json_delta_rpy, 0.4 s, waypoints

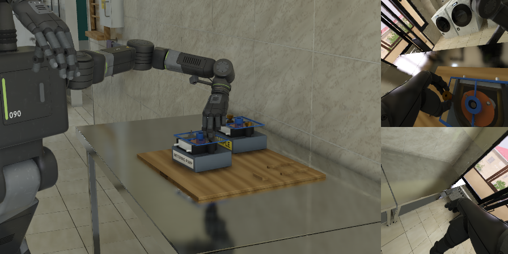R 462 -197 451, 0 0 -100, 100 0 0, 96, tips 15 -12 123, 21 106 124, 4 106 125, -13 107 122, -28 104 102. L 255 567 124, 0 1 -100, -35 94 0, 19, tips 15 -30 124, 24 -65 126, 6 -64 125, -10 -43 57, -22 -41 52. Camera 1436 -937 616, -63 74 -23, 77 64 -2

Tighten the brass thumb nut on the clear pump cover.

{"right": {"position": {"x": -0.1, "y": -0.6, "z": -0.1}, "rotation": {"roll": 0.1, "pitch": -0.3, "yaw": 0.0}}, "left": {"position": {"x": 1.4, "y": -1.6, "z": 0.0}, "rotation": {"roll": 0.1, "pitch": 0.2, "yaw": -52.6}, "grip": 0.03, "thumb": {"thumb_x": 0.0, "thumb_y": -7.1, "thumb_z": -2.0}, "index": {"index_x": -0.5, "index_y": 5.6, "index_z": -1.8}, "middle": {"middle_x": -0.1, "middle_y": 3.1, "middle_z": -1.2}, "ring": {"ring_x": -0.1, "ring_y": -0.1, "ring_z": 0.1}, "little": {"little_x": 0.3, "little_y": 0.6, "little_z": 0.2}}}
